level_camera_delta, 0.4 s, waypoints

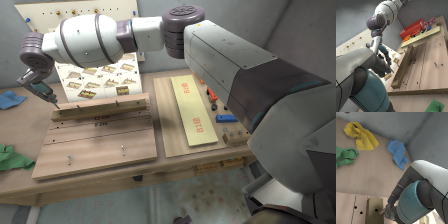R -510 477 421, 1 100 -1, -97 1 25, 0, tips 21 43 153, 24 70 155, 9 55 79. L -712 416 187, 26 94 23, -71 34 -62, 119, tips 21 14 152, 30 -130 154, 6 -130 154. Base. Head -27 54. Camera 656, 0 81 59, 100 0 0

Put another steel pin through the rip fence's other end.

R482531501502500501500t501510497i501490497m500500500 L501500500500500500500i500500500m500500500 B500500500 E500500
